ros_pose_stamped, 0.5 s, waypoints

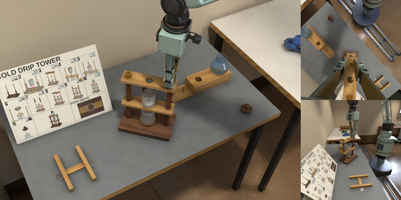R 754 -8 295, 0 0 -100, -22 98 0, 25. Base. Camera 300 893 1275, 35 -58 -74, -84 -54 3
pose: {position: {x: 0.7536, y: -0.0076, z: 0.2953}, orientation: {x: -0.109, y: 0.994, z: 0.000, w: 0.001}}
gripper: {position: 0.0251}
base: {forward: 0.0000, left: 0.0000, turn_left: 0.000}

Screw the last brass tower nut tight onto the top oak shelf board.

pose: {position: {x: 0.7536, y: -0.0075, z: 0.2953}, orientation: {x: -0.383, y: 0.924, z: 0.000, w: 0.001}}
gripper: {position: 0.0354}
